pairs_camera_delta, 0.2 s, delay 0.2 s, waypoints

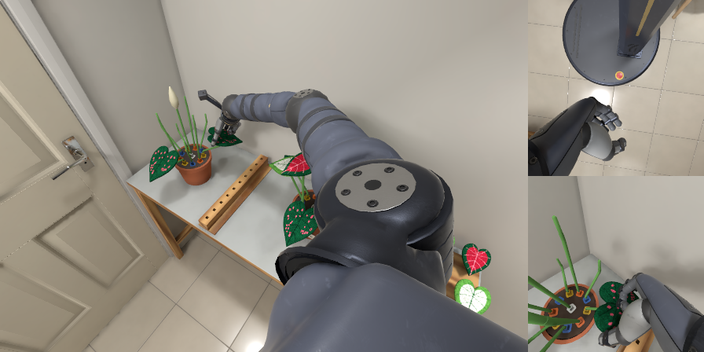R -175 -149 952, -46 65 60, 16 -60 78, 61, tips 14 -1 125, 20 35 72, 4 113 125, -14 112 120, -19 34 62. L -51 1001 508, 22 97 -7, 9 -9 -99, 21, tips 15 -29 124, 21 -64 125, 4 -65 125, -12 -65 122, -28 -67 109. Base. Head -56 49. Camera 1636, 0 -66 -75

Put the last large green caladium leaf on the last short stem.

R: position x=-1 y=+0 z=+1 grip=+9 thumb thumb_x=+2 thumb_y=-5 thumb_z=+0 index index_x=+0 index_y=+0 index_z=+0 middle middle_x=+0 middle_y=+10 middle_z=-3 ring ring_x=-1 ring_y=+8 ring_z=-4 little little_x=+0 little_y=+1 little_z=+0 | L: position x=+0 y=+0 z=+0 rotation rx=+0.0 ry=+0.2 rz=+0.2 grip=+1 thumb thumb_x=+0 thumb_y=+0 thumb_z=+0 index index_x=+0 index_y=+0 index_z=+0 middle middle_x=+0 middle_y=+0 middle_z=+1 little little_x=+0 little_y=+0 little_z=+0 | base forward=+1 left=+0 turn_left=+0.0
